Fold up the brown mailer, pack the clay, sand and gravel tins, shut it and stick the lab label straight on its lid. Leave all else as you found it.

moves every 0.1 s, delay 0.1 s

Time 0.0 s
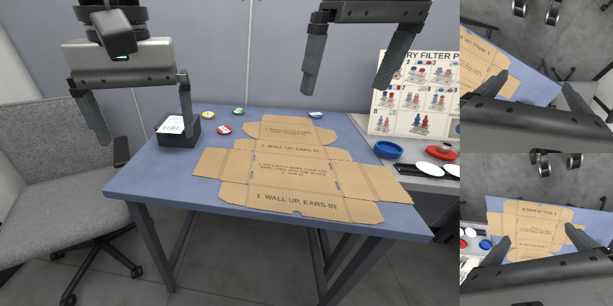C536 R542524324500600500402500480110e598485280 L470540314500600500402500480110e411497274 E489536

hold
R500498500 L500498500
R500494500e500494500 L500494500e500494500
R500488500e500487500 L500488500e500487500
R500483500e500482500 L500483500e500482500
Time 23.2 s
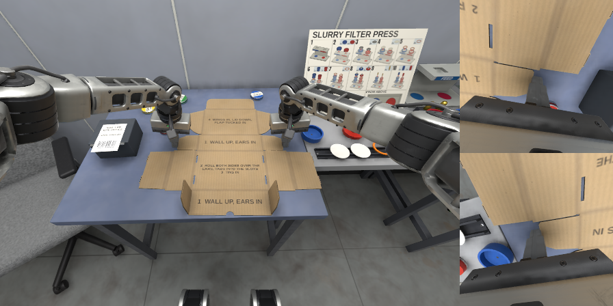C552 R548630362511599500401511498000e577557302 L453630360489599500401489498000e426543305 E500552

R492478499 L507478500e496485502
R487474499 L513474500e500480503
R486477500 L514477499e500486502
R497492500 L502493500e496497499
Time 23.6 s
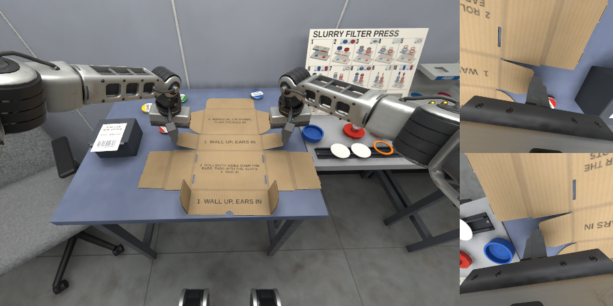C552 R546621362511599500401511499000e579553303 L455621361488599500401488498000e425537305 E500552

R511510500 L488511500e493506497
R512523500 L487523500e498513498
R505524500 L496524500e505514499
R497514500 L503514499
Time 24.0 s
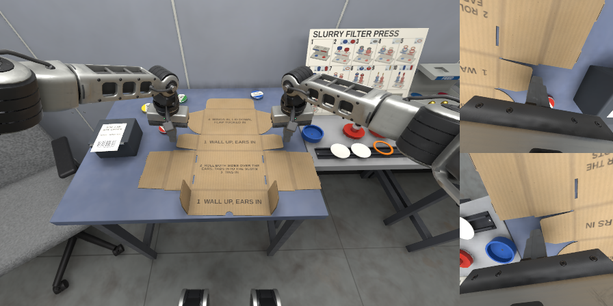C552 R549626361510599500401510498000e579556301 L452626360489599500401489498000e425541305 E500552

R494500500 L506500500
R492487500500500502500 L508487500500500498500
R488479500500500504500 L512479500500500496500
R483477500500500504500 L516477500500500495500
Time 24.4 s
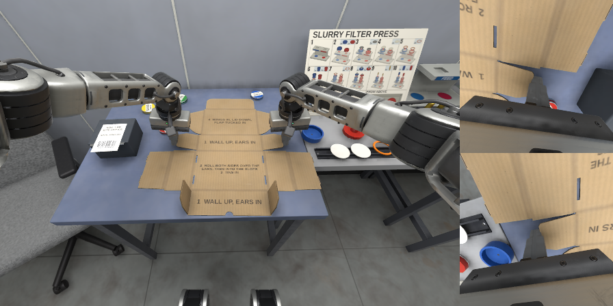C552 R547626362510600500400510499000e579555302 L453626360490599500401490498000e425541305 E500552

R480479499500499504500 L520480500500500496500
R477485499500499505500 L522486500500500495500
R475492499500500506500 L525491500500500494500
R469499500499500505500 L531498500500500495500
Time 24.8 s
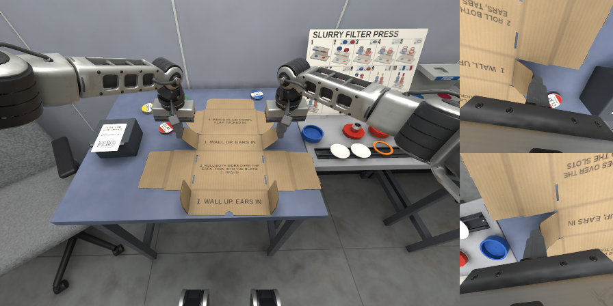C552 R541618362504600500400504499000e579552303 L460618361496600500400496498000e424537305 E500552

R467502500 L534502500
R466507500 L534508500
R470513500 L530514500
R477521500 L522521500
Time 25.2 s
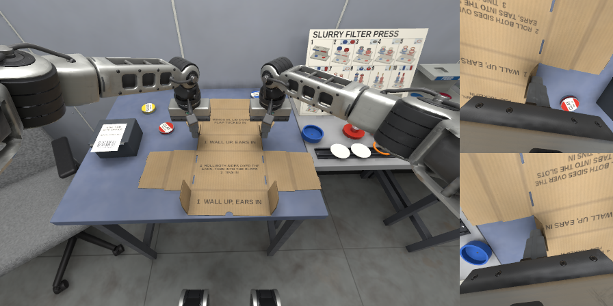C552 R527619361500600499400500499000e570553305 L474618361500600500400500498000e433539307 E500552

R485524500 L515524500
R493517500 L507516500
R500503500 L500503500
R511483500 L489483501
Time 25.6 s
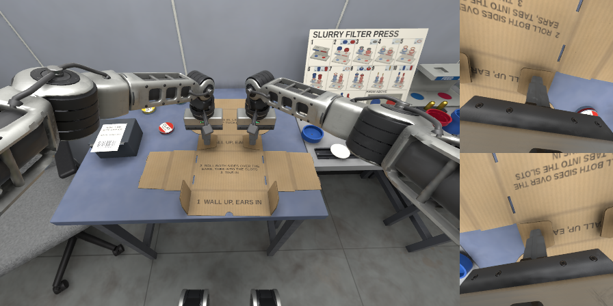C552 R520627361500600499400500499000e561556305 L481627361500600500400500498000e441544307 E500552

R520466500 L480467501
R520457500e527486501 L480457500
R513457500500501500500 L485457496500498500500
R500471499499510501500 L491470479499488501500
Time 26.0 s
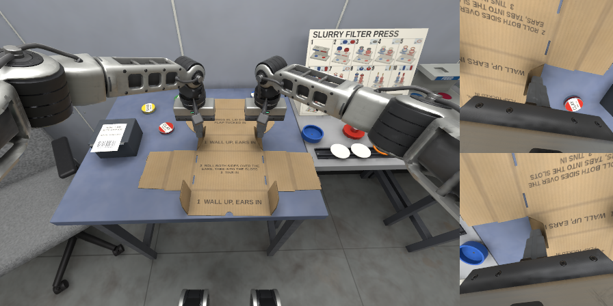C552 R527613361500600500400500499000e572551305 L474612361500600501400500498000e429534307 E500552

R487485498498521502500 L495485461498478501500e472480494
R479494497497526502500 L499494452498472501500
R479496497497526502540 L503496451498470502500
R479500497498526502540 L508498450498471502500
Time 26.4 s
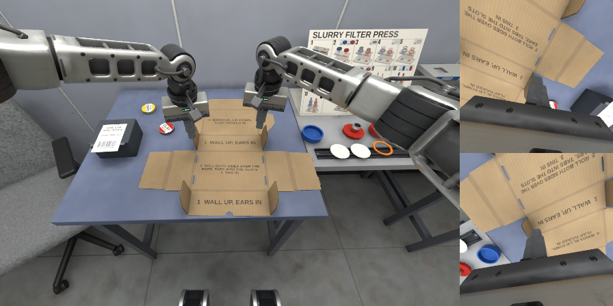C552 R521606360497600497404498529000e568550306 L473606344499600499406498465000e418527303 E500552

R480505497498526503540 L512500451498471501500
R481510497498526503540 L514501452498471501500e499492499
R483513498498526502538 L516502453498470502500e503495501
R485515498498526502500 L519504455498470502500e507499503
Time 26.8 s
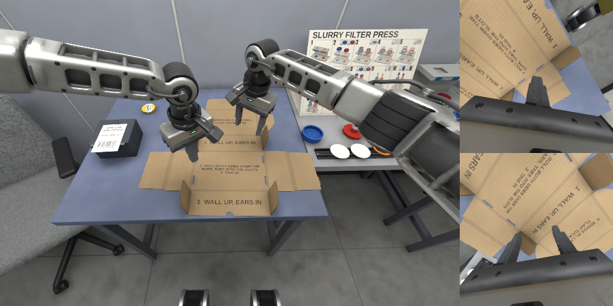C552 R513609359492600496423496563085e563552306 L478605323498600496429495429000e417524303 E500552

R487516498498526503500 L522507457497471501500e512503505
R488517499498526503500 L528512462498471501500
R488518499498526502500 L534517469498470501500
R487518498498526502500 L537520474498470501500
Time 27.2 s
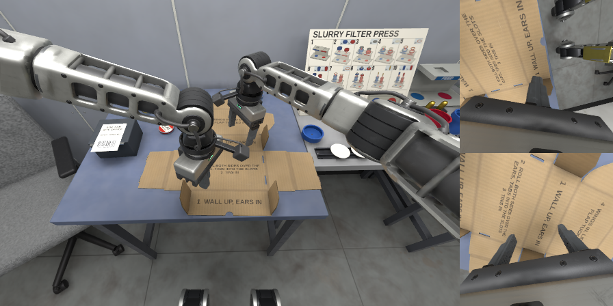C552 R507615358487599497453497588085e560557305 L489609306498600492466492406000e426527306 E500552

R487518498498526502500 L538522477498472501500
R488517499498526503500 L538523478499480501500
R489518499498524503500 L536521480500490501500
R493521499499515502500 L523513488500496500500
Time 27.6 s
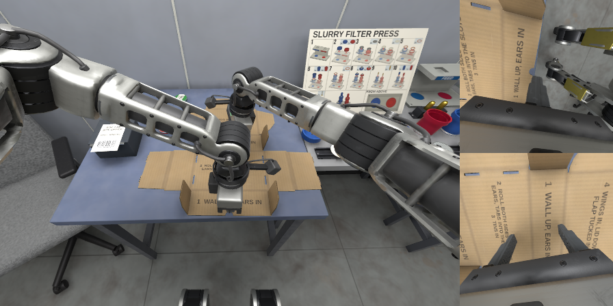C552 R502623357483599500490499599085e557561303 L505619296500599490500490401000e442536308 E500552

R497522499 L508504496
R499515500
hold
hold
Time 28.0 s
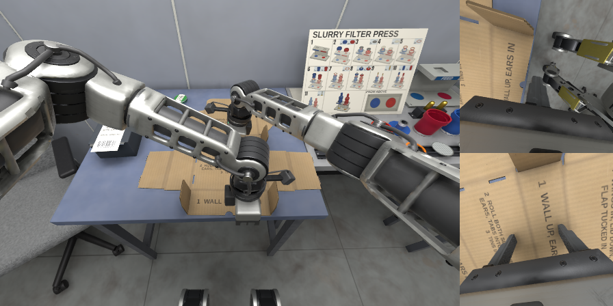C552 R500629358482598500499500600085e554563302 L509621294500599490502490401000e444537309 E500552

hold
hold
L499500501
L499501501
L499501501
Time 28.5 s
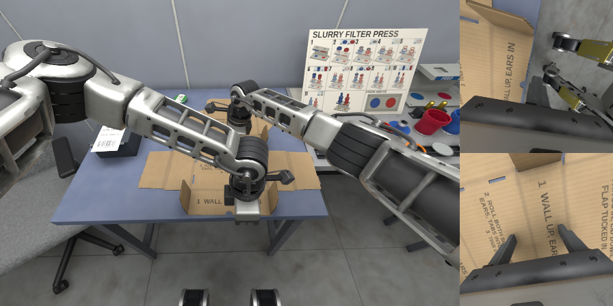C552 R500629357482598500499500600085e554562302 L509621294500599490502490401000e444537309 E500552

hold
hold
L500515504
L499527507
L499523505
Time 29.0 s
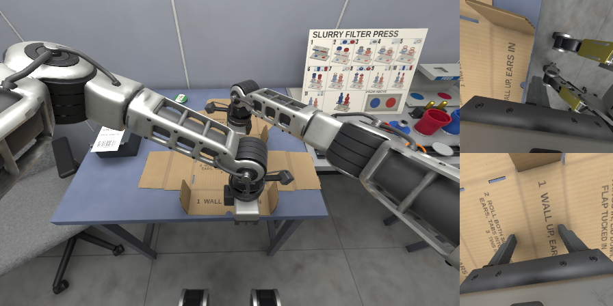C552 R500629357482598500499500600085e554562302 L509625295500599490502490401000e444541308 E500552

L500512503
hold
L500502501
hold
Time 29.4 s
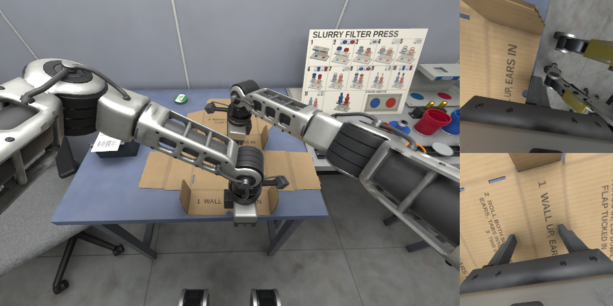C552 R500629358482598500499500600085e554562302 L509630296500599490502490401000e445542308 E500552

hold
L500502505
L500502508
L500501509
L500497507
L500487508
